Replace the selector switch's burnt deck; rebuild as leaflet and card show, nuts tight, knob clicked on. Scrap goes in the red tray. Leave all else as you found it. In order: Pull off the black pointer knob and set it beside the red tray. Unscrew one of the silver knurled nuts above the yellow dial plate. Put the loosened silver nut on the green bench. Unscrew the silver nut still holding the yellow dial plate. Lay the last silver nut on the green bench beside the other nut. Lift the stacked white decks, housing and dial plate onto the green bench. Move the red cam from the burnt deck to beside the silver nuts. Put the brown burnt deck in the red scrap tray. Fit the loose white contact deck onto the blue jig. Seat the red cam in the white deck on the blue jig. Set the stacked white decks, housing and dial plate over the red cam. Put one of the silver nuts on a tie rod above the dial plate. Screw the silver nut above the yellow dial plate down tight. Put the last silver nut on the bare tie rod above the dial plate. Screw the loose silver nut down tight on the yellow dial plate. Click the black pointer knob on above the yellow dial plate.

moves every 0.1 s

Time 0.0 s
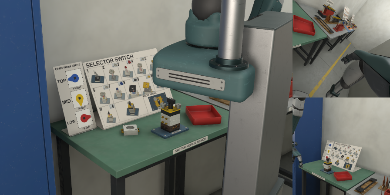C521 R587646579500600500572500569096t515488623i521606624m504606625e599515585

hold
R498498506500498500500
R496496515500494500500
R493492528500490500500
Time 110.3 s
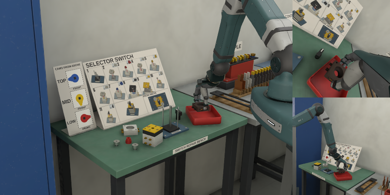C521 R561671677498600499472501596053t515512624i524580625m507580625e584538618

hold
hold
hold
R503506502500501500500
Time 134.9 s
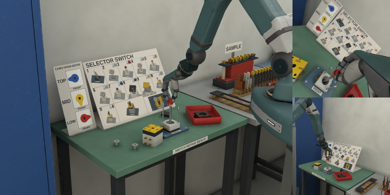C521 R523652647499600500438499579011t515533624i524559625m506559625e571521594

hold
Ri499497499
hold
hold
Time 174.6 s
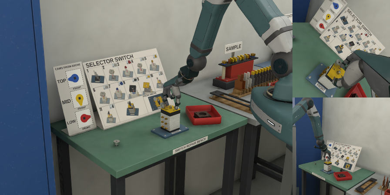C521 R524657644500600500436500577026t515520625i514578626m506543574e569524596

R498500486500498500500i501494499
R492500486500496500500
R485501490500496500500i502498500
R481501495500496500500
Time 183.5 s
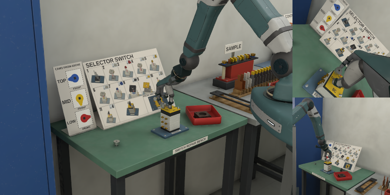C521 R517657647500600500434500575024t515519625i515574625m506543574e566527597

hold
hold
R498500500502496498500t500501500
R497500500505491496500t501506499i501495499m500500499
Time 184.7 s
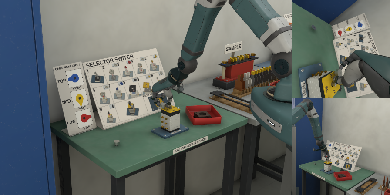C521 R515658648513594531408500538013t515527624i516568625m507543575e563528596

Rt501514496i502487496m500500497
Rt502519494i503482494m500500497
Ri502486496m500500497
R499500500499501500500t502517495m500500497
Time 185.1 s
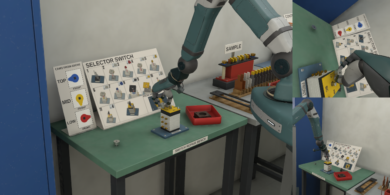C521 R515658648513594531408500538008t515530624i517563624m507543570e563528596

R499499501496505502500m500500497
R500499502493509504500m500500497
R500499503491514505500m500500497
R500499503489517507500
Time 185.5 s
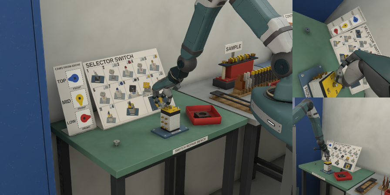C521 R515658648511598519414499552009t513529624i517563624m507543567e564527596

R501499503488519508500t504518495m500500497
R501499503489519508500
R502499504490519509500t507518494m500501498
R503500504490519509500
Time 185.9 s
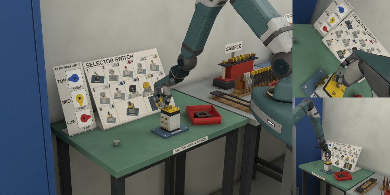C521 R515658648501600502432499573008t513530624i517563624m507544564e565527597

R503500504491519510500
R504500503492519511500
R504500503493519512500
R505500503493519512500
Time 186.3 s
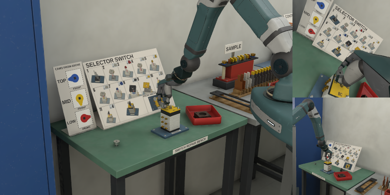C521 R515658648483598492455499589008t513530623i517563624m507544564e565528598

R505501502494518513500
R504501501495517513500
R503501501496514511500
R503501502497510508500t508516495m500501499
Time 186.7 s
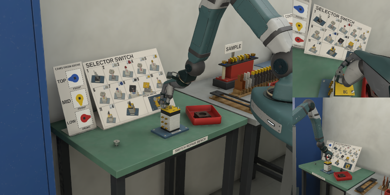C521 R516658648465593492476500597008t512531623i517563624m507544564e566528600

R502500502498506504500
hold
R501500501
hold
Rt507512497i501490497
Rt502504499i500497499
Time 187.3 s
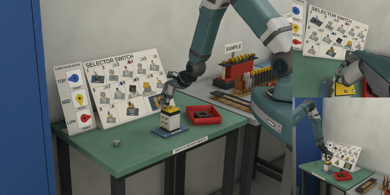C521 R516658648462592491479500598009t513531623i517563624m507545563e566529600

Rt500499500i500501500
Rt500497500i500503500
Rt500496500i500504500
hold
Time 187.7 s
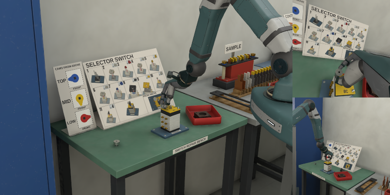C521 R516658648462592491479500598014t512527623i517567624m507545563e566529600

Rt501496500m500500501
Rt502496501i499502501m500499505
Ri499503501m500498507
Rm500498508
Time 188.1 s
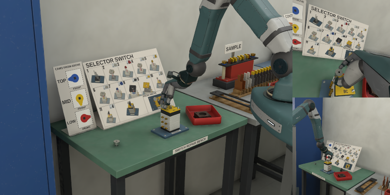C521 R516658648462592491479500598019t514523624i516570625m507544569e566529600

Rt501499500i499502500m500500506
hold
Rm499500502
R500499500
R500494500m500500501
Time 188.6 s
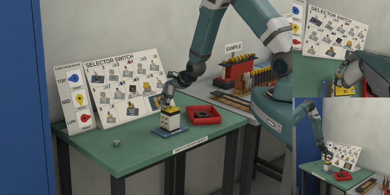C521 R516658648463592491479500598020t515522624i515572625m506543574e566529600

R500488500t501499500i500501500
R498481498500499500500
R495477496501497499500t500499500
R485485489502492497500
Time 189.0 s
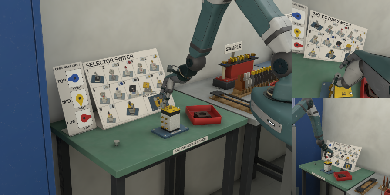C521 R515650648463593491477500597022t515521624i515573625m506544574e569524596

R475497482503487495500
R470508479504484494500
R470515479504484494500
R471519479503485494500
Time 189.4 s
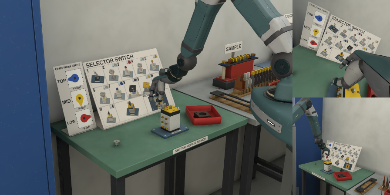C521 R504653640473596490457498590022t515521624i515573625m506544574e563525593

R471520479504485494500
R471520479504485495500
R471519479504485495500
R471519479504485496500
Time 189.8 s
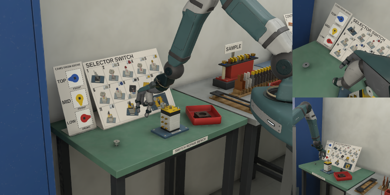C521 R493661632484598490438498578022t515521624i515573625m506544574e554532592

R471520478504485496500
R472520478504486496500
R472520479504486496500
R472519479505486496500
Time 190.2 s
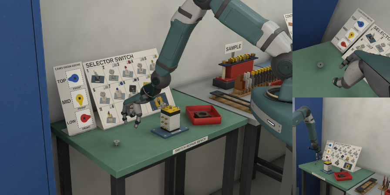C521 R481670623492600494422498563022t515521624i515573625m506544574e545541589

R473518479505486496500
R476516481504488497500
R481514485503490497500
R486510489502493498500
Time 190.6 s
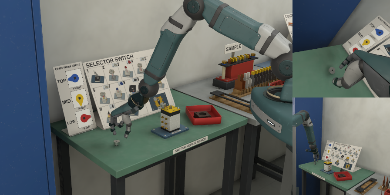C521 R471677616499600499412500548022t515521624i515573625m506544574e538548586

R491506492502495499500
R495503496
hold
hold
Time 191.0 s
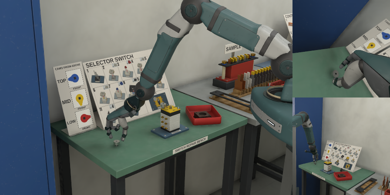C521 R468679615500600500410500544022t515521624i515573625m506544574e536550585

hold
R500504499
R500510499
R500512500
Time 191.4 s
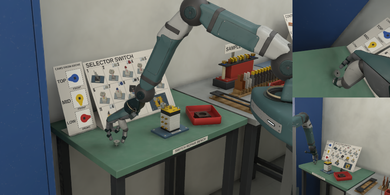C521 R468682614500600500410500544022t515521624i515573625m506544574e536552586

R500510500
hold
R500501500
R500500500
hold
Rt500505500i500494500
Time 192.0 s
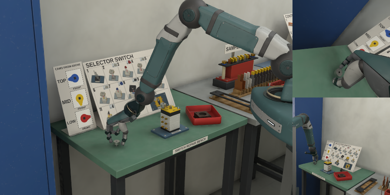C521 R468684614500600500410500544022t515521624i515573625m506544574e535554586

Rt500511500i500488500
Rt500511500i500489500
Rt500503500i500496499
Rt501505499i501494498m500500497
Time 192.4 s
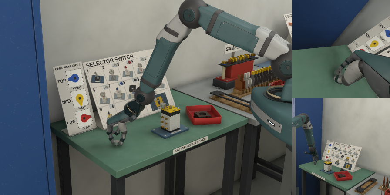C521 R468683614500600500410500544010t515529625i515564626m507544574e535554586

Rt501508498i502492497
R500499500i501493498m500500497
R500496500t501509498i501492498m500500497
R500492500m500500497
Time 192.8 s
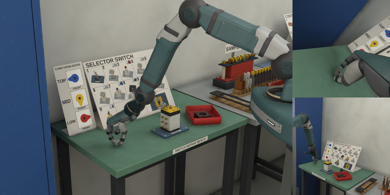C521 R468683614500600500410500544009t515529624i516563625m507544570e535554586

R500489500m500500497
R500488500m500500497
R500492500
R500496500m500500497
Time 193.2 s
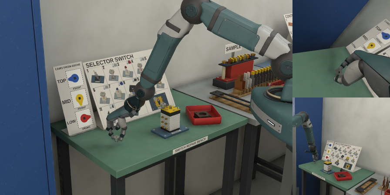C521 R468679614500600500410500544009t515529624i516563625m507544567e536550585

hold
Rm500500497
R501499500
R505493502500501500500
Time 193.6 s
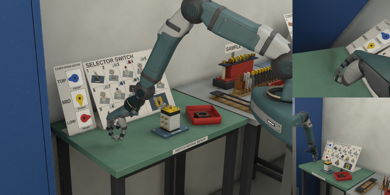C521 R469678614500600500410500544009t515529624i516563625m507544563e537550585

R511486506500502500500
R522481512500504500500
R532479518499506500500
R538478521499508500500
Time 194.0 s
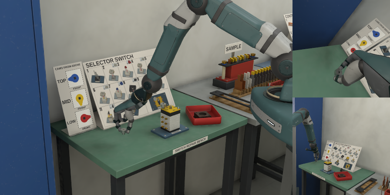C521 R477671619500600500413500549009t515529624i516563625m507544563e542542587

R541478523499509500500
R543479523500509500500
R543479523500509500500
R543479524500509499500
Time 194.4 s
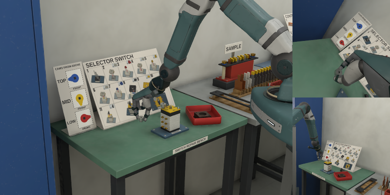C521 R495662628499600500420499560009t515529624i516563625m507544563e553531590

R543479524499510499500
R543479524499511500500
R543479524500511500500
R543479525500510499500
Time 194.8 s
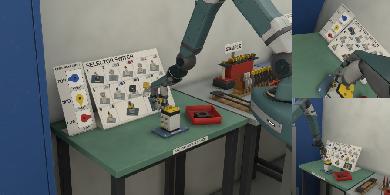C521 R513653637498600499430499572009t515529624i516563625m507544563e565522591

R543482525500511499500
R540494522500510500500
R534507519500509500500
R521515513
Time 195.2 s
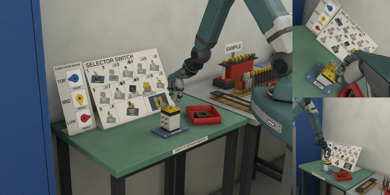C521 R529650645498600499442500581009t515529624i516563625m507544563e574519593

R509516506500502499500
R502510502
hold
hold
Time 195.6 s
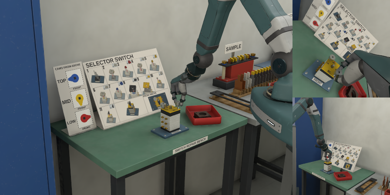C521 R531655647499600499443500582009t515529624i516563625m507544563e573522596

hold
R500500500
R501502500499501500500
R501504501
R500505501499501500500
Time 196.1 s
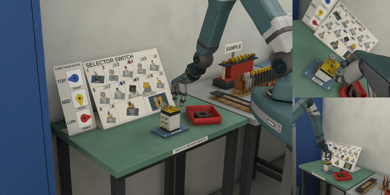C521 R532655647499600498444501583009t515529624i516563625m507544563e573522597

R500505500
R500505500
hold
hold
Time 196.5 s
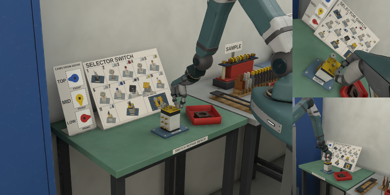C521 R531657647499600498444501583009t516529624i516563625m507544563e572523598

R500500500
hold
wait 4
R501500501499505503500t501510497i501493498m500501500
R501501501497511507500
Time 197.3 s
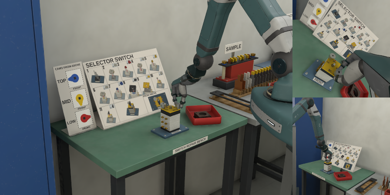C521 R532657647495600496448501586009t516529624i516563625m507544563e572523598

R502501500495518512500
R503501500494522516500
R503501500494524519500
R504502500495524519500
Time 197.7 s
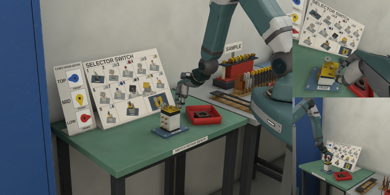C521 R532657647470595494478499598009t514530624i516563625m507545563e573524599

R503501500496519517500
R502500501498514513500
R502498501499508508500
R501496501500504504500
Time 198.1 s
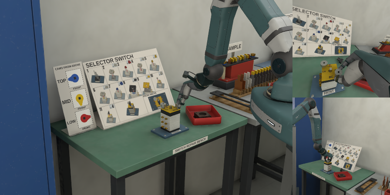C521 R532657647454589498496500600009t514530624i516563625m507545563e572526601

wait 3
R500498501500500500500
hold
Rt504510497
hold
hold
R500500500500500500500
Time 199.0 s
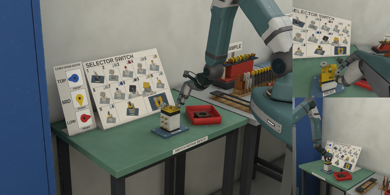C521 R532657647453588498497500600009t514529624i516563625m507545563e572526601

hold
hold
hold
R500500500
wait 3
Rt503507499i500495499
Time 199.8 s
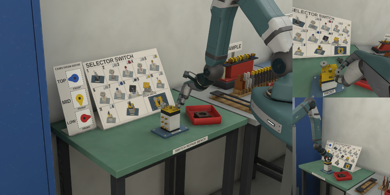C521 R532657647453588498497500600009t515530624i516563625m507545563e572526602

Rt501502500i500499500
Rt500499500i500501500
Rt500497500i500503500
Rt500495500i500506500
Rt500490500i500510500m500499505
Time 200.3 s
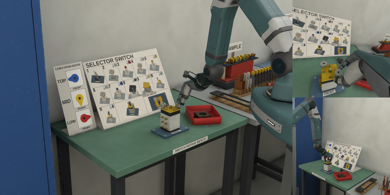C521 R532657647453588498497500600015t515526624i516567625m507545563e572526602

Rt501493500m500500506
Ri500504500m500500506
Rt500499500m499500506
hold
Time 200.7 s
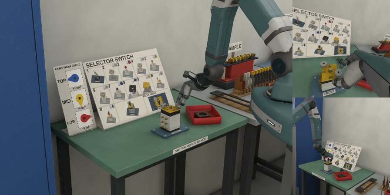C521 R532657647453588498497500600025t515519624i516574625m507544571e572526602

R500500500500499499500m500499504
R499498500502496497500m500500502
R498497500503492493500m500500501
R498498500504487488500
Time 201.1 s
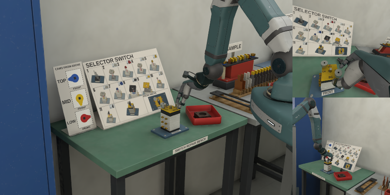C521 R532656647458591498491498600025t515519624i516574625m506544574e573525601

R498500499505482484500
R497500499506479483500
R497500499506478482500
R497501499506478483500
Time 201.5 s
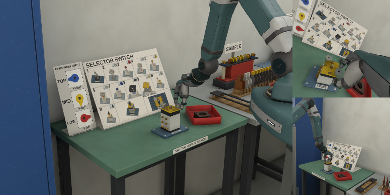C521 R532657646482598496462497592025t515519624i516574625m506544574e573524599

R498501498505481486500
R498500498504486490500
R498500499502490493500
hold
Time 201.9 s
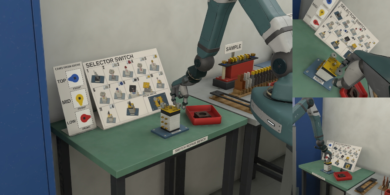C521 R532657646499600500442500581025t515519624i516574625m506544574e572523598

hold
R502500499
R510499497500501500500
R517498495500503500500
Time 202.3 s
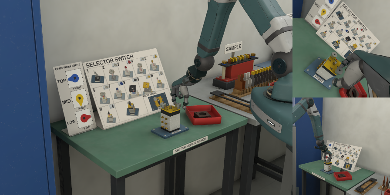C521 R533657645500600500441500581025t515519624i516574625m506544574e573523597

R518499492
R514500490
R509500489500500500500
R504501487500499500500i500495499
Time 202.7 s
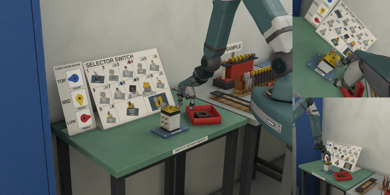C521 R539657642500600500443500582027t515519624i515578626m506544574e575521596

R497501486500498500500i500494499
R490500488500496500500
R484500492500496500500i501497500
R481501496500496500500i501501501
